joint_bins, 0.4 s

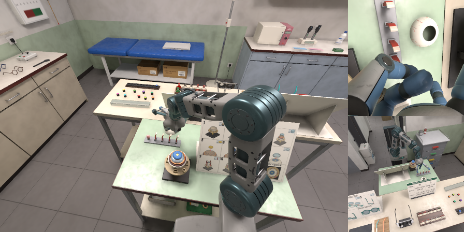R joints 2 -51 9 117 9 34 91, 537 275 139, 32 16 -93, 65 -76 9, 42, tips 0 13 142, 126 0 136, 0 74 158, 24 0 99. Torso joints 577. Base. Camera 21 177 734, 71 12 -69, 17 -99 0

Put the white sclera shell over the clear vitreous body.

133 156 174 93 103 99 128 68 128 128 128 128 128 128 128 128 128 128 128 128 128 128 128 128
